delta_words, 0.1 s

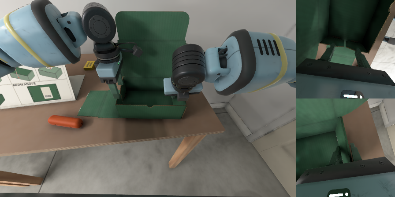R 124 322 302, 17 90 41, 99 -16 -5, 31. L -111 282 301, 2 100 0, -2 0 -100, 63. Base. Camera 371, 0 75 66, 100 0 0

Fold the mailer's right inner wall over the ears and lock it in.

R right 12 down 10 away 2 tipnear 1 cw 1 tipright 3 close 3 L down 10 away 2 tipleft 1 close 1
